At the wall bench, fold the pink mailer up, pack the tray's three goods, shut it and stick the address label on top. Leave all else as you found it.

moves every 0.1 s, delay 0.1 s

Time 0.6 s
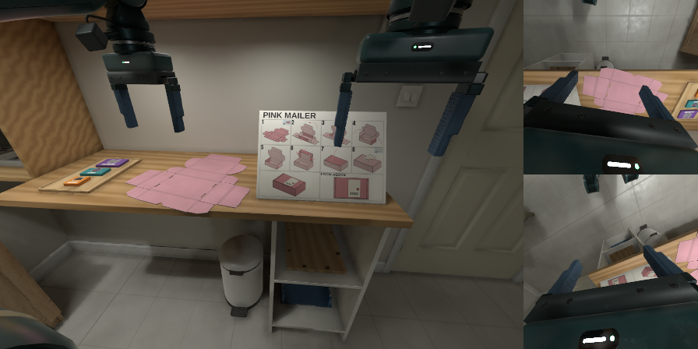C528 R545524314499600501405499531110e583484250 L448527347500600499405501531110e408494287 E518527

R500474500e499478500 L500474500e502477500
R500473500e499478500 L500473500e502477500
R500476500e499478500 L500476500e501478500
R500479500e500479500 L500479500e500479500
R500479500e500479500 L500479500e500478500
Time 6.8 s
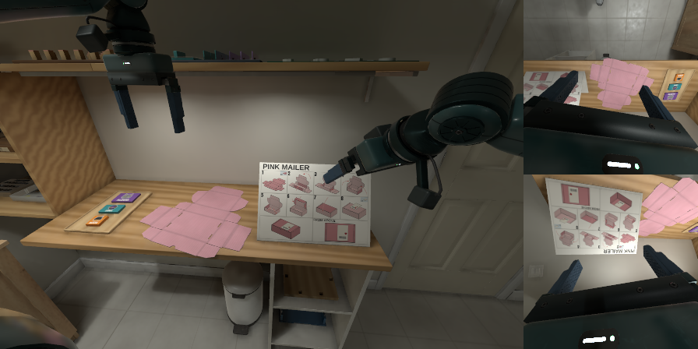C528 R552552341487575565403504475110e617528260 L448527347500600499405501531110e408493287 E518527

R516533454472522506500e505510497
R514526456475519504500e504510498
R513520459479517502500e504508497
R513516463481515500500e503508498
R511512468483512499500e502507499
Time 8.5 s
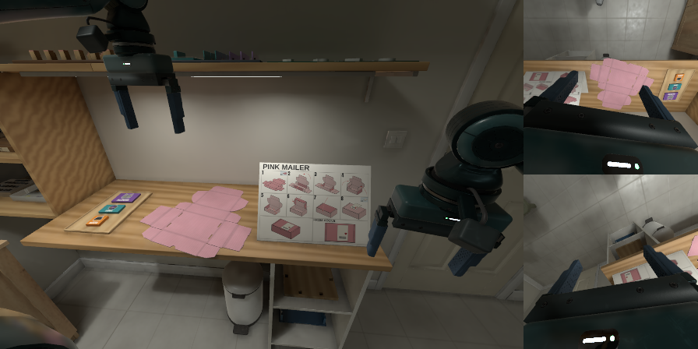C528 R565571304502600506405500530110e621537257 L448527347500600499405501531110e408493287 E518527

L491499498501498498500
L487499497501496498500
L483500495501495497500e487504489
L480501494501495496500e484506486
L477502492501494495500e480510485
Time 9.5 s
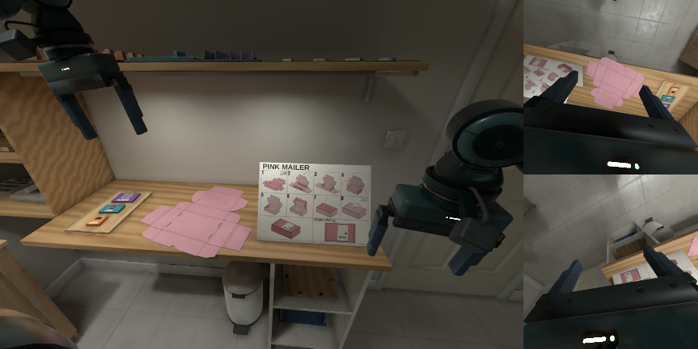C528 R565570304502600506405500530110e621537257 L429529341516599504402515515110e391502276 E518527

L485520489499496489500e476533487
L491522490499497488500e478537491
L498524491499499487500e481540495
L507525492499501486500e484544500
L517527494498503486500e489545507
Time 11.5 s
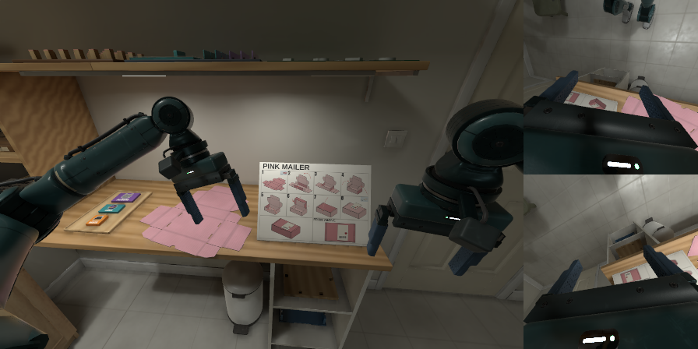C528 R565570304502600506405500530110e621537257 L482569328531593482409535524110e403552312 E518527

L518503496509501511500e524480514
L515502497509501510500e521480511
L512501498509501509500e520482509
L510500498508501508500e517483507
L507500499507500507500e514486505
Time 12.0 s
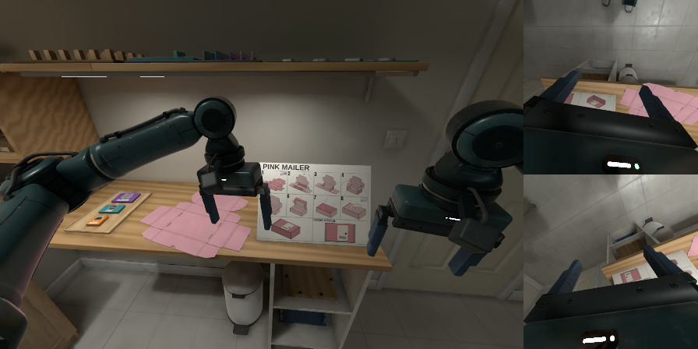C528 R565570304502600506405500530110e621537257 L491571326511599497405512530110e415542319 E518527

L505499500506500505500e511487503
L503500500504500504500e508491502
L502500500502500502500
L501500500501500501500
hold
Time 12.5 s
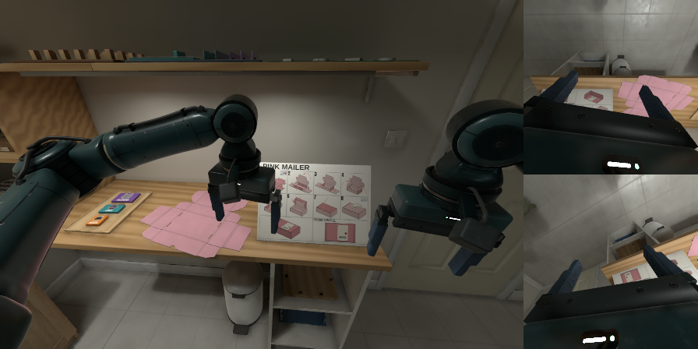C527 R565570304502600506405500530110e621537257 L494571326502600506405500531110e420536321 E518527

hold
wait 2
B501502500
B502506500
B503509500
B503512499
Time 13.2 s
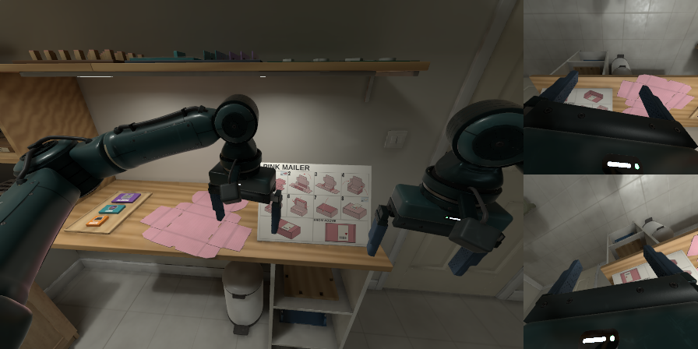C527 R564570304502600506405500530110e621537258 L494571326502600507405500531110e420536321 E518527

B504514499
B505517499
B506519499
B507522499
B508524499
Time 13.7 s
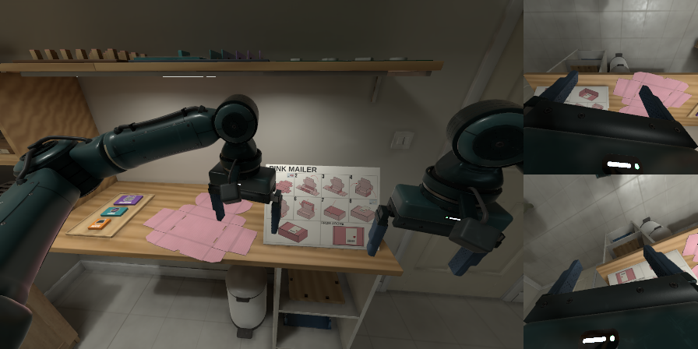C527 R565570304502600506405500530110e621537257 L494571326502600506405500531110e420536321 E518527

B509526499
B509529499
B509531499
B510533499
B511534498
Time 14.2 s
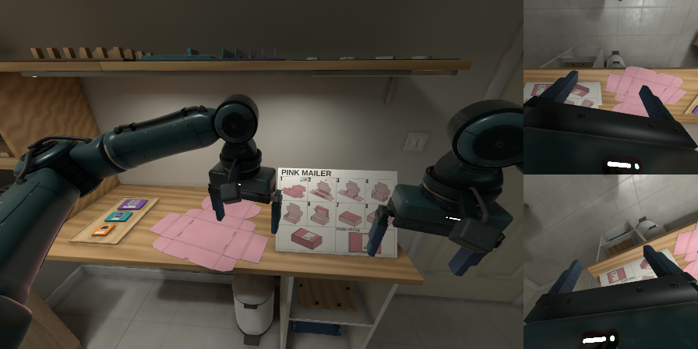C528 R565570304502600506405500530110e621537257 L494571326502600506405500531110e420536321 E518527

B512536498
B512537498
B512538499
B512539499
B513540498
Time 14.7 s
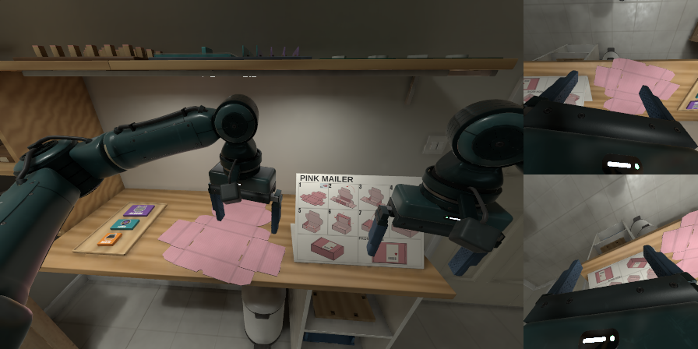C528 R565570304502600506405500530110e621537257 L494571326502600506405500531110e421536321 E518527

B513541498
B513541498
B513542498
B513542498
B513541499
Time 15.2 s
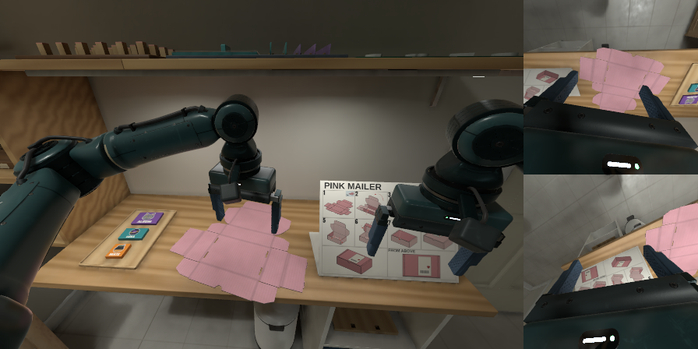C527 R565570304502600506405500530110e621537257 L494571326502600506405500531110e420536321 E518527

B513540499
B512540498
B512539498
B512538498
B512537498
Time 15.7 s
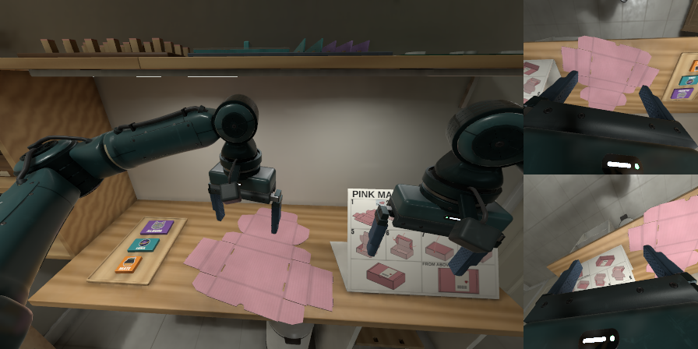C528 R565570304502600506405500530110e621537257 L494571326502600506405500531110e421536321 E518527

B511535498
B511534499
B510532499
B509530499
B509528499
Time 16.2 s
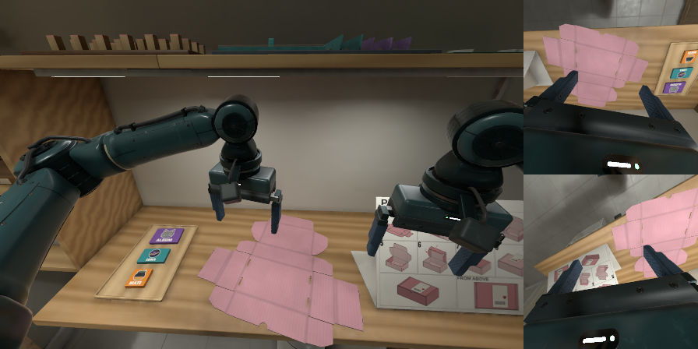C528 R565570304502600506405500530110e621537257 L494571326502600506405500531110e421536321 E518527

B508525499
B507523499
B506521499
B506519499
B505516499
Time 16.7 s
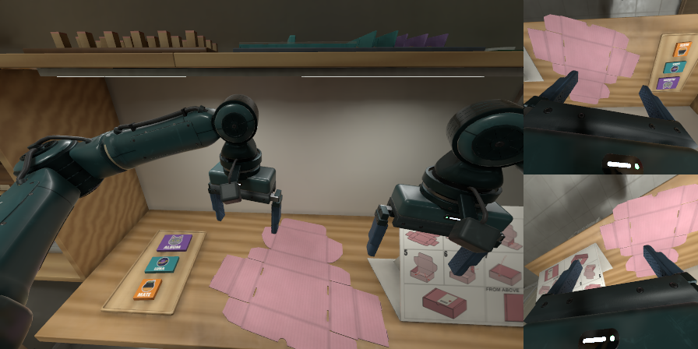C528 R565570304502600506405500530110e621537257 L494571326502600506405500531110e421536321 E518527

B504512499
B503509500
B502507500
B502505500
hold
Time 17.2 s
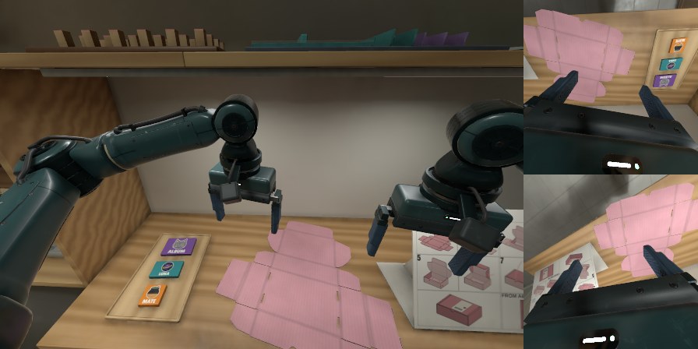C528 R565570304502600506405500530110e621537257 L494571326502600506405500531110e420536321 E518527

hold
hold
hold
hold
hold
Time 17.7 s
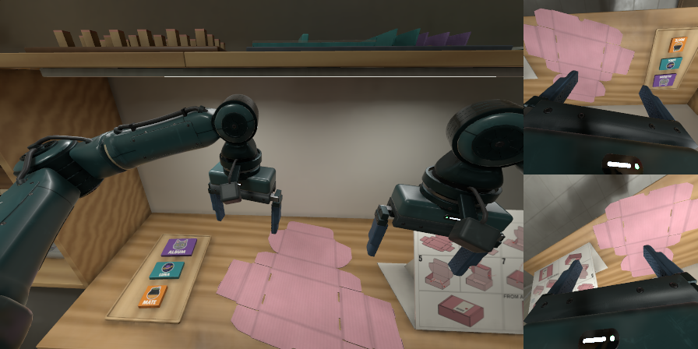C527 R565570304502600506405500530110e621537257 L494571326502600506405500531110e421536321 E518527

hold
hold
E490512
E470538
E447567
E434584
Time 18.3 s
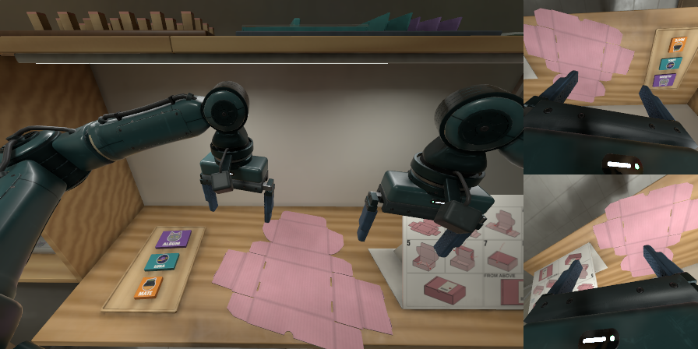C532 R560568308502600507403500524110e619535265 L488569326502600507403500525110e415535316 E514532

E439578
E459552
hold
hold
hold
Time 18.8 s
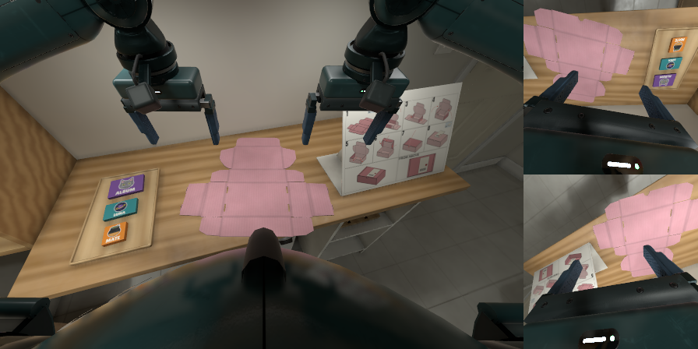C550 R538562322500600507400500500110e606528295 L464562322500600507400500501110e396528295 E500550

hold
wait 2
L505519506
L511539512501500500500
L514550514
L514548514501500500500
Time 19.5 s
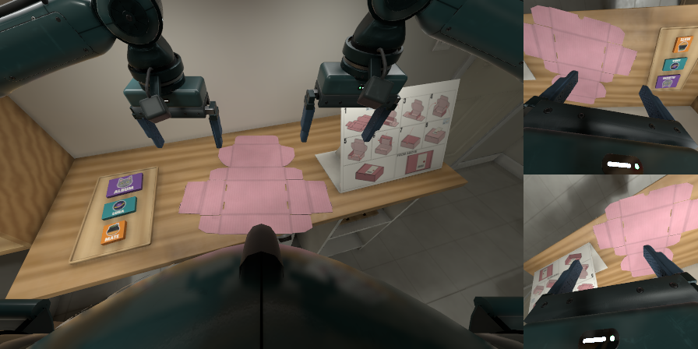C550 R538561322500600507400500500110e606528295 L466570324500600507400500500110e397531296 E500550

L513548514
L513548514501500500500
L513548514e511518507
L514547514502500500500
L513547515
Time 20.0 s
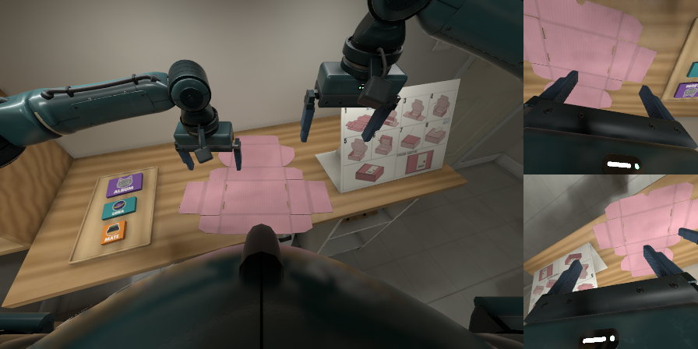C550 R538561322500600507400500500110e606528295 L473595331500600508400500500110e403543301 E500550

L513548514
L513548514
L512546513501500499500
L508540509
L505534505501500500500
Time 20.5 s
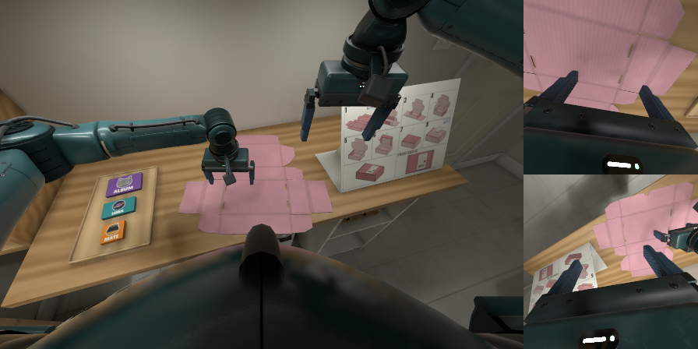C550 R538561322500600507400500500110e606528295 L480620339500600509400500499110e412554304 E500550

L502529502e507512499
R498503498500500500460 L501526500e505509499
R489519491501500501460e499497500 L500516500
R479536482503500501460e497503503 L499506499
R474544479503500502460e493511507 L492505496
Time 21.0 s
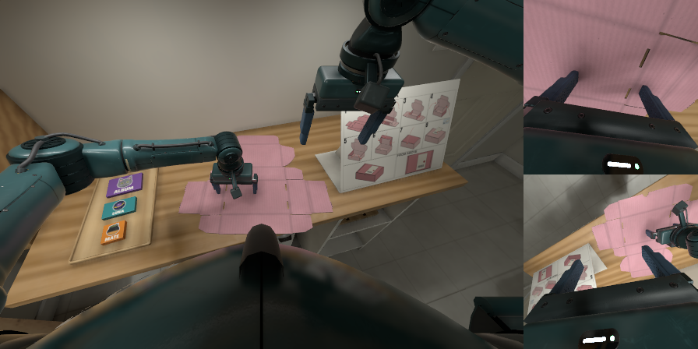C550 R536564321500600507400500500100e606528296 L481633340500599511400500499109e415561304 E500550

R472546478503499502460 L485505492
R472545477503499502460 L479506490
R471544476503500502460 L477505489
R472544477503500502460 L477505489
R472545478503499502460e474531513 L478505489
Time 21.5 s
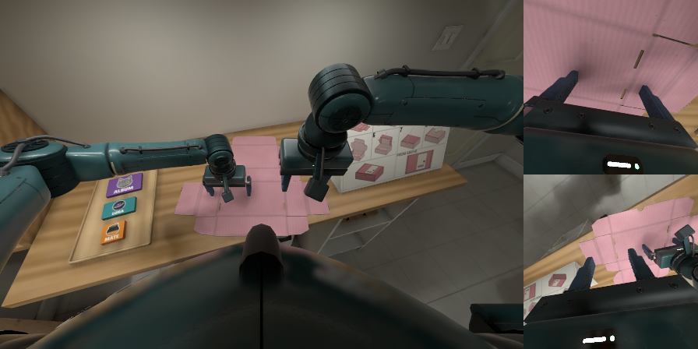C550 R522588309497599514400497499055e598536301 L475633338501599511400501500110e409560301 E500550

R472545478503499502460 L478505490
R473545478503500502463 L480505490
R476547480505500503500 L485505493
R480549483508499504500 L492506496
R488551489512498505500 L496510498
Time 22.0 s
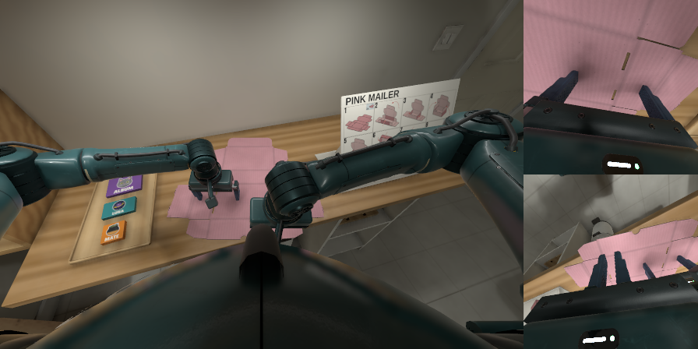C550 R508612298494598520400494498010e583553307 L467633334501599511400501500109e401559296 E500550

R494549494515498506500e493533491 L497514498
R498531498511499505500e498520493 L497515498
hold
hold
hold
